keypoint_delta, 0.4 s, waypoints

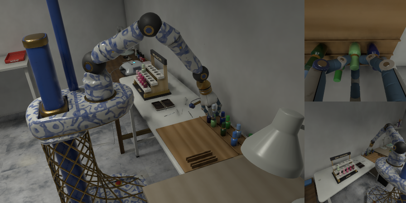R 248 706 1157, 26 96 8, 18 -14 97, 19, tips 0 -18 146, 15 8 146, -15 9 146. Base. Camera 778, -4 46 89, 100 9 0

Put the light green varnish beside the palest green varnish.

R500490499503497516497502483t500504499i496497498m505497499
